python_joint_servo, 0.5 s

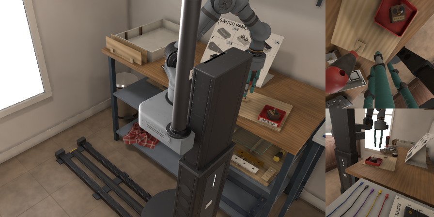R joints 35 93 26 108 -14 53 -45, -30 -369 978, -1 -1 -100, -99 13 0, 45. Torso joints 790. Base. Camera -543 791 1745, 54 -59 -60, -72 -70 5
arm.servo_j([0.618, 1.619, 0.454, 1.885, -0.241, 0.924, -0.778])
arm.gripper.move(0.045)
torso.move(0.790)
base.move(0.000, 0.000, 0.000)

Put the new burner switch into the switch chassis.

arm.servo_j([0.521, 1.419, 0.521, 1.791, -0.255, 0.966, -0.493])
